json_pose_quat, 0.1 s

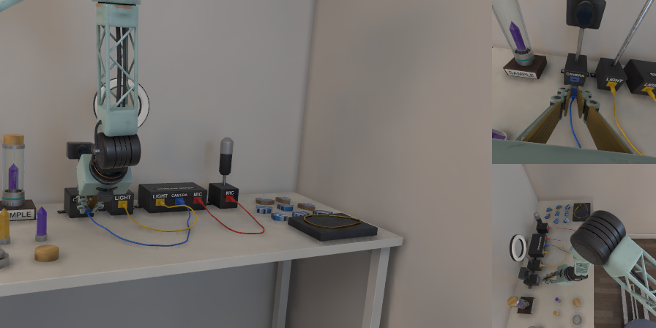R 438 829 58, 0 80 -60, 100 0 -1, 16. Base. Camera 122 -573 447, 50 85 -17, 87 -49 8
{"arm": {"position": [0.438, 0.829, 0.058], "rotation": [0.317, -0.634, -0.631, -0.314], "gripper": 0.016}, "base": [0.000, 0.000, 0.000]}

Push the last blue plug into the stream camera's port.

{"arm": {"position": [0.437, 0.838, 0.056], "rotation": [0.317, -0.634, -0.629, -0.318], "gripper": 0.000}}
